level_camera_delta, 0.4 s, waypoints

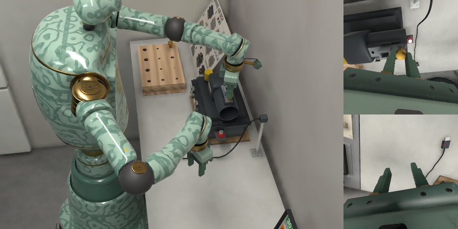R 75 1216 928, 1 100 -1, -61 1 79, 46. L 207 1122 1204, -1 100 -1, -23 -1 -97, 22. Base. Camera 1397, -1 72 70, 100 1 0

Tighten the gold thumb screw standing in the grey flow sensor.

R500500500 L500500499500501500511 B500500500
